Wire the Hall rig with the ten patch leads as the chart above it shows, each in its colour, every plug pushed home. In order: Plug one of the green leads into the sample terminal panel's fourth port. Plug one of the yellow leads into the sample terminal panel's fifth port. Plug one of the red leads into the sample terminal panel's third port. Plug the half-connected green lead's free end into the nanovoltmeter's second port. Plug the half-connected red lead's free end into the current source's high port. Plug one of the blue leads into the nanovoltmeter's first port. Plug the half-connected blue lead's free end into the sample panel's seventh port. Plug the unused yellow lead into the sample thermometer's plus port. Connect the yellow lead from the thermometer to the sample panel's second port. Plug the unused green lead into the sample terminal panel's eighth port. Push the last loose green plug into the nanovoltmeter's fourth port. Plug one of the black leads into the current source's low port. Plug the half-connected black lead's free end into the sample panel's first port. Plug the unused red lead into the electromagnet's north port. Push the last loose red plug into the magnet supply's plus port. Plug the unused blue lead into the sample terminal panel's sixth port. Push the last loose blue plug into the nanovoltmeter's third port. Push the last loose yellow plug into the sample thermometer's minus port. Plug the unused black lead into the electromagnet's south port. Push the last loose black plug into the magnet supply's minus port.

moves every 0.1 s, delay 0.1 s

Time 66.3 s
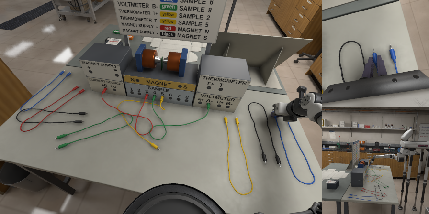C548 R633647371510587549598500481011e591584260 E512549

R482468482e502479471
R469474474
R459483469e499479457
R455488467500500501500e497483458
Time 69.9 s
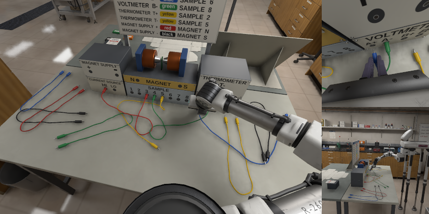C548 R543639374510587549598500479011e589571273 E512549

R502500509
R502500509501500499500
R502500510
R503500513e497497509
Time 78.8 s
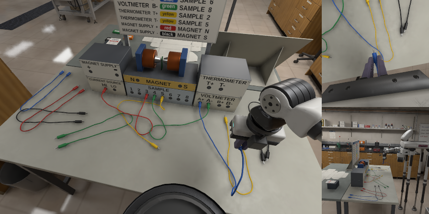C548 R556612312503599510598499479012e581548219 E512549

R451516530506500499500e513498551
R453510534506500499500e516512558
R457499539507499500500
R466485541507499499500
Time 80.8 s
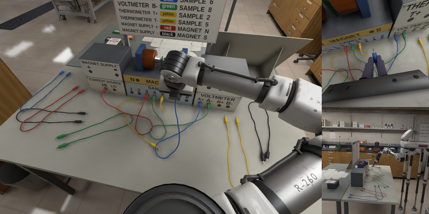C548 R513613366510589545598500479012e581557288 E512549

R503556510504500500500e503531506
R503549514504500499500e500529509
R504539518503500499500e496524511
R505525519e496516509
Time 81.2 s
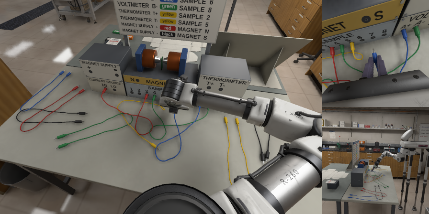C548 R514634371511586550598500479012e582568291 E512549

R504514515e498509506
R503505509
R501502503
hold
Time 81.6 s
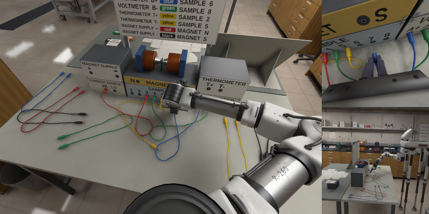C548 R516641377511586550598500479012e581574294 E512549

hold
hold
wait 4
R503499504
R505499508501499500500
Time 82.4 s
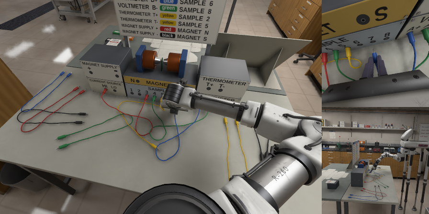C548 R516641376511586550598500479012e581575294 E512549

R505499510
R503500510
R502500509
R502500509
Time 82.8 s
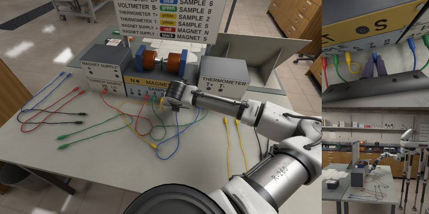C548 R517641380511585551598500480012e580575294 E512549

R502499509
R502500510
R503500513
R503500514e496498506
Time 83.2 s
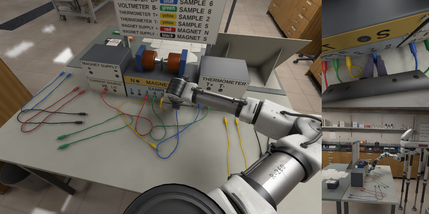C548 R518641383511586550598500480012e580575296 E512549

R503500514
R503500511
R501499504
R501499500
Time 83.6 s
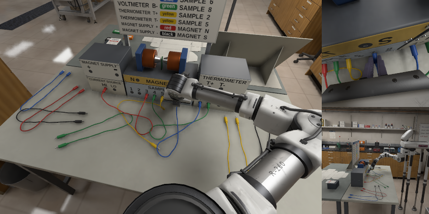C548 R518639385510586549598500479012e579573298 E512549

R500499499
R500500498501500500510
R500500499
hold
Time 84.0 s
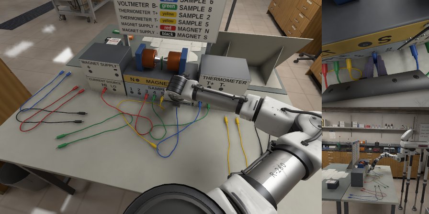C548 R518639385510585551598500480012e579573297 E512549

hold
hold
hold
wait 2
R501488492
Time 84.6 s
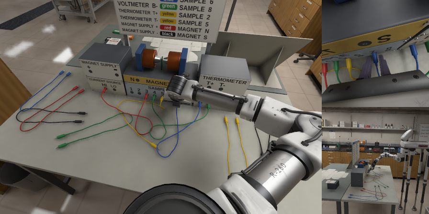C548 R518639384510585551598500480022e579573296 E512549

R505477484
R521476478500499500500
R538485478499498500500e519488456
R550493478499497500500e520489446
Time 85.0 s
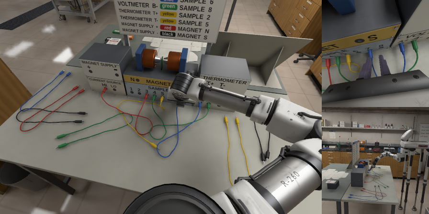C548 R524632378510585551598500480022e582570290 E512549

R553497479499496500500e516493446
R553500479499496500500e514498445
R553501479499496500500e510500447
R553504479499497500500e507500449
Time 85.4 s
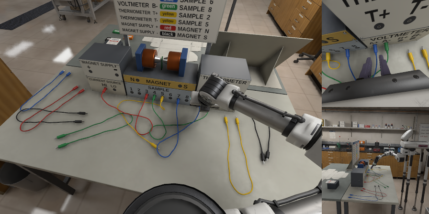C548 R544631370507586551599500485022e589567269 E512549

R552505480499497500500e504500453
R548507482499497500500e501501462
R542508484499497500500
R531509488
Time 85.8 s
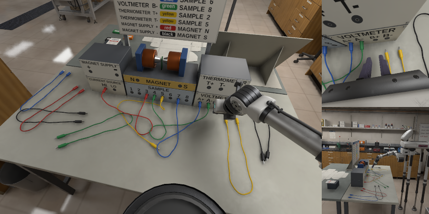C548 R564633362505586550600500490022e591567250 E512549

R521507491500499500500
R511504495
R505502498
hold
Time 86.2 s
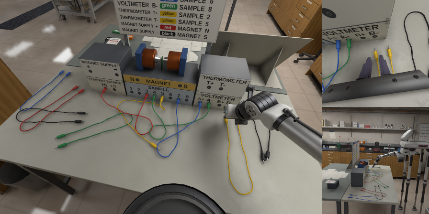C548 R572635359504586550600500492022e591569243 E512549

hold
hold
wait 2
R500510504
R500521507499501500500e502509510
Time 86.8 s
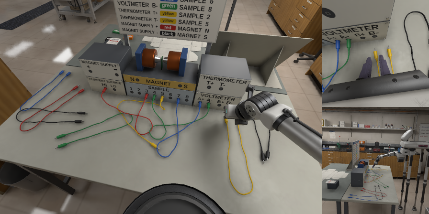C548 R572635359504586550600500491022e591569243 E512549

R500525509e502511512
R501521507e501510510
R500516504e501510504
R500510502
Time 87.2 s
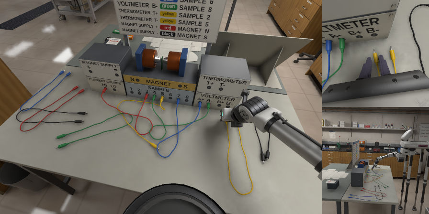C548 R572644362505587549600500491022e592574247 E512549

R500505500
hold
hold
R500500500500500500478
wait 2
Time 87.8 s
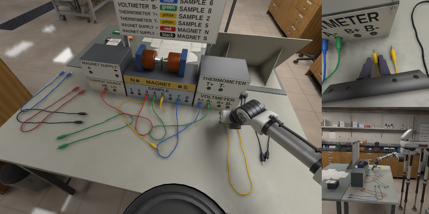C548 R572648362505587549600500490022e592577248 E512549

hold
hold
hold
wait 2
R499486498500501500500
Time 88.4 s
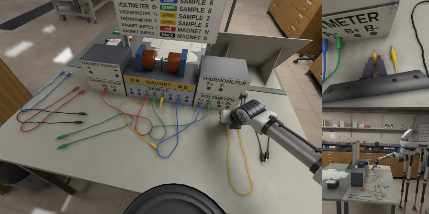C548 R572648362505587549600500490011e592577248 E512549

R496472496500502500500
R486460496500503500500e499478498
R476458498500504500500e498473505
R466459502500504500500e498473512
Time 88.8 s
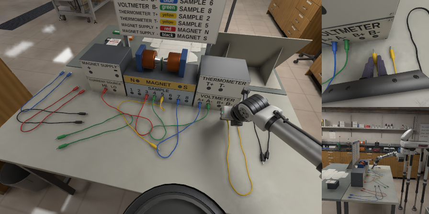C548 R570638361506587549599500488011e591572247 E512549

R462462504500504500500e498476516
R460463505501504500500e497478520
R462465506500504500500e496477523
R468474511500503500500e495481527
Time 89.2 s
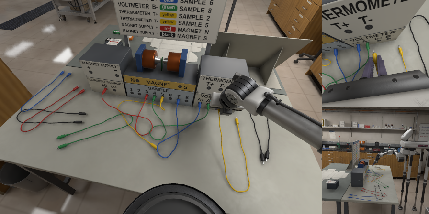C548 R556622362509587549598500482011e590562253 E512549

R477484517500502500500
R488495519
R497502516
R501504509
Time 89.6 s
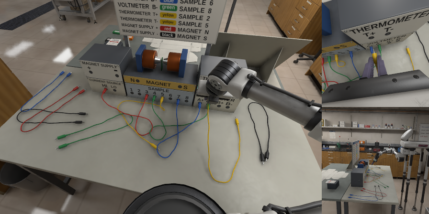C548 R546615367511587549598500479011e588556263 E512549

hold
hold
R500500500
hold
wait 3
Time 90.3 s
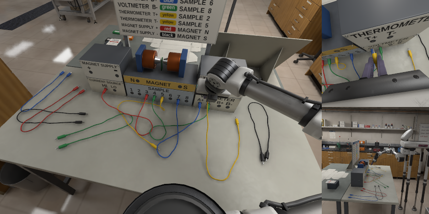C548 R546616370511587549598500479011e588557265 E512549

hold
R503499505
R505498509
R505499511
R503499510501500500500
R502500509
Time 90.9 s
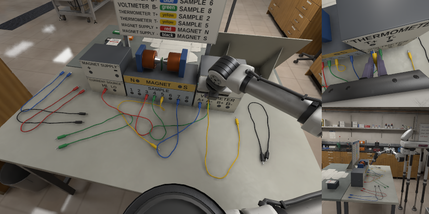C548 R547615373511587549598500479011e588558267 E512549

R502500509e498497506
R502500510e498497507
R502500510
R503500513
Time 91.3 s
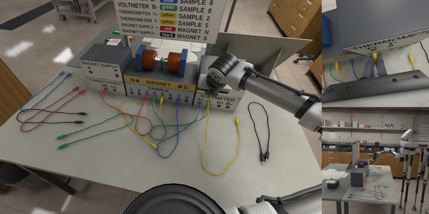C548 R548615376511586549598500479011e588557270 E512549

R503500514
R503500513
hold
R501500504
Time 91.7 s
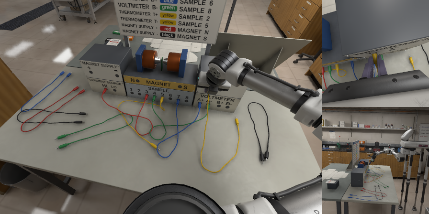C548 R549616379510587548598500479012e587558273 E512549

R500500500
R500500499
R500500498501500500511
R500499499
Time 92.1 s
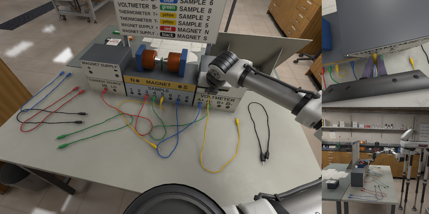C548 R549615378511586549598500479011e587558271 E512549

hold
hold
R500500500
hold
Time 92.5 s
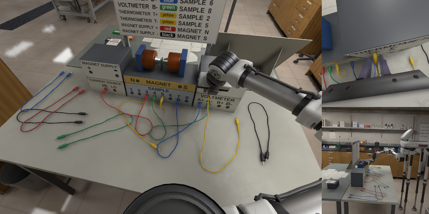C548 R549615378511586549598500479022e587558271 E512549

hold
hold
R501489491
R506480482e502488478
R522488476500499500500e505494465
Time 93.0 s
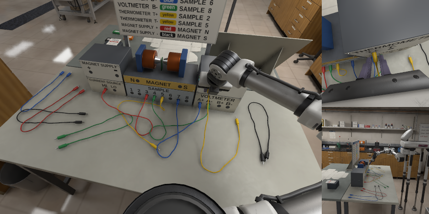C548 R549613376511586550598500479022e587558270 E512549

R537506476500498500500e507508460
R546523477499498500500e508519459
R545529479499498500500e506521463
R543534481499497500500e504522468
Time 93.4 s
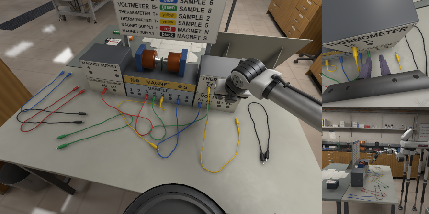C548 R563616367510586549598500481022e590559256 E512549

R540536482500497500500e502523472
R536536483500498500500
R531532485500498500500
R524524489
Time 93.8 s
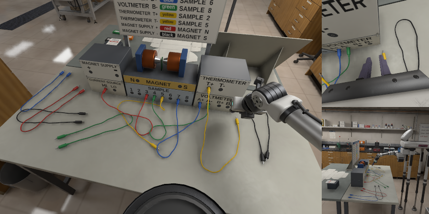C548 R579630360508586550599500485022e591568244 E512549

R516517492
R508509496
hold
hold
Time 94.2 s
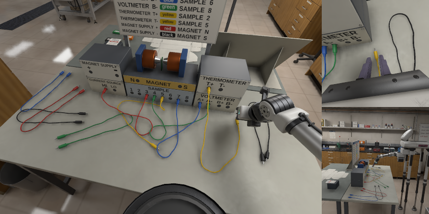C548 R585636357507586550599500486022e591574239 E512549

R500500500
hold
hold
R500500500500499500500
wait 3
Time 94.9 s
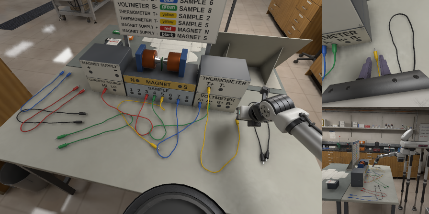C548 R585636357507586550599500487022e591574239 E512549

R500511504
R500521507e502510510
R501526508e502510511
R501522507
R501516504
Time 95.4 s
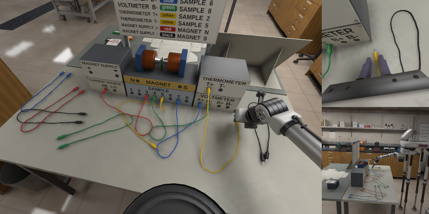C548 R585643359507586550599500487022e591577242 E512549

R500510502
hold
hold
hold
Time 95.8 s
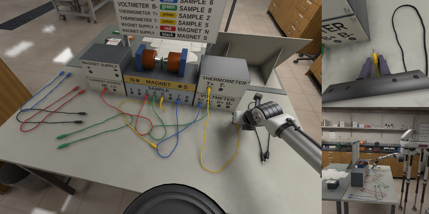C548 R585647361507586550599500486022e591580243 E512549

R500500500499500500478
hold
R500501500500500500500
hold
hold
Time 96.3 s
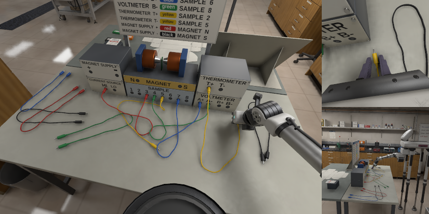C548 R585647361507587549599500486022e591579244 E512549

hold
hold
hold
hold
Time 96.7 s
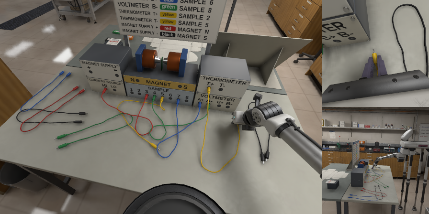C548 R585647360507587549599500486012e591580243 E512549

hold
R499485498
R496469496
R487455497500501500500e499473497
R478452500e499470501
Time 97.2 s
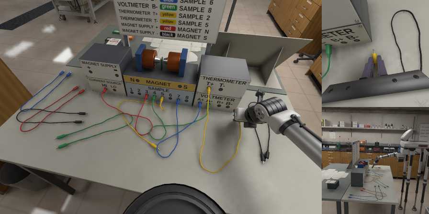C548 R584639359507587550599500486012e591577242 E512549

R470451504500501500500e499471506
R466453506e498472512
R461458507500501500500e498474515
R456463508e497475520
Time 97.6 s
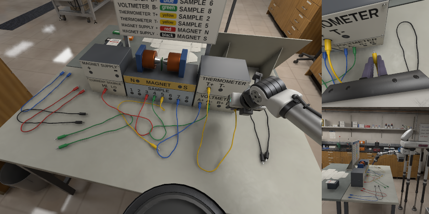C548 R572621361508587549599500485012e591565244 E512549

R452470509e496477525
R448476510500501500500e495478530
R445482511e494481535
R444487511e493484538
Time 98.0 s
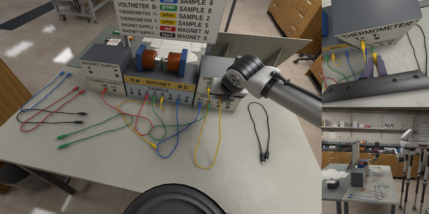C548 R552609364509587549599500484012e589556254 E512549

R443492510500501501500e490485541
R443495511e487485544
R442497511e484486547
R442500511501500500500e483499552
